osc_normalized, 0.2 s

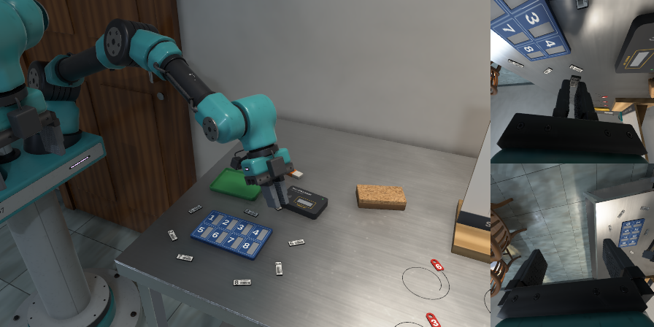R 627 -297 309, 0 0 -100, 0 100 0, 94. L 893 44 88, 43 -24 -87, 48 88 0, 12. Camera 1170 -587 624, -41 73 -54, 88 47 -3

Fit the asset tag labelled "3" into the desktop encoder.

[0.000, 0.000, 0.000, 0.000, 0.000, 0.000, -1.00, 0.071, 0.241, -0.007, -0.005, 0.000, 0.209, 0.81]
